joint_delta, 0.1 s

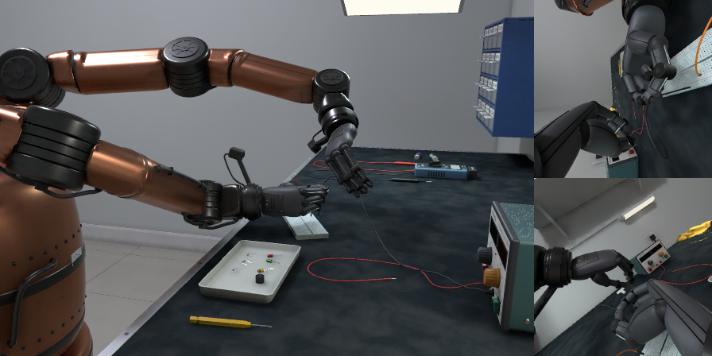R joints 6 98 44 77 -18 -69 27, 643 167 68, 65 76 0, 76 -65 6, 0, tips 15 33 90, 17 42 91, 6 38 52, -8 36 47. L joints 19 74 35 36 1 58 -133, 709 124 86, 59 -22 -78, 25 97 -8, 4, tips 13 -31 104, 18 -48 105, 3 -48 105, -11 -48 102. Torso joints 24. Camera 789 -686 301, -28 93 -24, 96 28 -1

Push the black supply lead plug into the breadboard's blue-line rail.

R500502499497499501502500t502507496i501493495m500500501r500500500 L500500500500500500500501t500501500i500500500m500500500r500499500
